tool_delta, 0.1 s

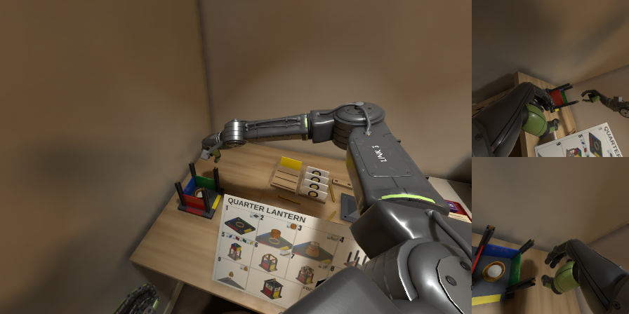R -92 470 524, -3 98 18, -71 -15 69, 21, tips 15 28 124, 23 65 125, 6 64 125, -10 40 66, -21 39 59. L -203 528 95, 62 -8 78, 75 -26 -61, 26, tips 15 -27 124, 21 -67 125, 4 -67 126, -12 -68 122, -27 -70 109. Base. Camera 680, 0 66 75, 100 0 0

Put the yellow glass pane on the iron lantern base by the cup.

R458477508503500518501t500500500i500500500r500500500l500500500 L500500500500500500499t500500500i500500500m500500500r500501500l500500500
